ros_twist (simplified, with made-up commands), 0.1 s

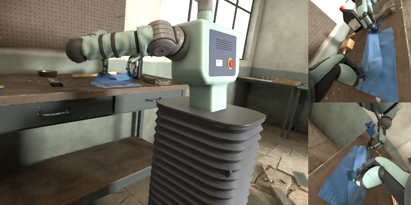R 556 -43 956, -1 1 -100, 9 100 1, 0, tips 14 35 103, 19 48 105, 3 48 105. L 555 157 958, 0 0 -100, -75 66 0, 0, tips 14 -35 103, 19 -47 105, 4 -48 104. Base. Camera -452 797 1085, 67 -71 -23, -71 -70 9

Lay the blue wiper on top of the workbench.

right_twist: {linear: {x: -0.027, y: 0.006, z: -0.056}, angular: {x: 0.09, y: -0.07, z: 0.09}}
right_gripper: {position: 0.000}
right_thumb: {thumb_x: 0.000, thumb_y: 0.000, thumb_z: 0.000}
right_index: {index_x: 0.000, index_y: 0.000, index_z: 0.000}
right_middle: {middle_x: 0.000, middle_y: 0.000, middle_z: 0.000}
left_twist: {linear: {x: -0.019, y: 0.017, z: -0.059}, angular: {x: 0.00, y: -0.07, z: 0.00}}
left_gripper: {position: 0.000}
left_thumb: {thumb_x: 0.000, thumb_y: 0.000, thumb_z: 0.000}
left_index: {index_x: 0.000, index_y: 0.000, index_z: 0.000}
left_middle: {middle_x: 0.000, middle_y: 0.000, middle_z: 0.000}
cmd_vel: {linear: {x: 0.000, y: 0.000}, angular: {z: 0.00}}
